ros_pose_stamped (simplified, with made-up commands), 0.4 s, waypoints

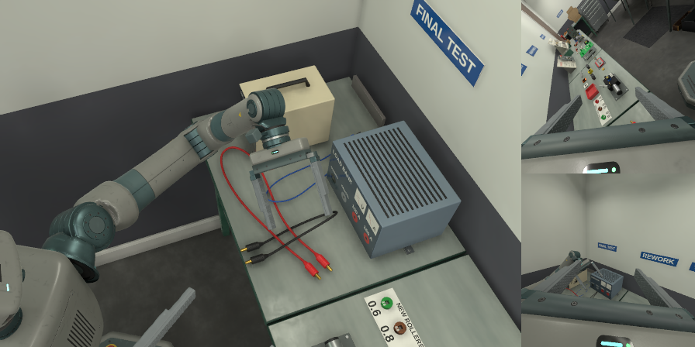R 466 7 582, 40 91 -7, 91 -41 -7, 128. L 531 359 313, 41 -73 -54, -87 -12 -49, 128. Base. Camera 559 -203 1250, -11 57 -81, 98 18 -1
right_pose: {position: {x: 0.4658, y: 0.0073, z: 0.5819}, orientation: {x: -0.627, y: -0.379, z: -0.558, w: 0.390}}
right_gripper: {position: 0.1280}
left_pose: {position: {x: 0.5312, y: 0.3587, z: 0.3128}, orientation: {x: 0.587, y: -0.654, z: 0.466, w: 0.105}}
left_gripper: {position: 0.1280}
base: {forward: 0.0000, left: 0.0000, turn_left: 0.000}

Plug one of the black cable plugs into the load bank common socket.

right_pose: {position: {x: 0.4656, y: 0.0074, z: 0.5821}, orientation: {x: -0.626, y: -0.379, z: -0.559, w: 0.390}}
left_pose: {position: {x: 0.5275, y: 0.3301, z: 0.2475}, orientation: {x: 0.475, y: -0.815, z: 0.314, w: 0.101}}
base: {forward: -0.0001, left: 0.0000, turn_left: -0.001}
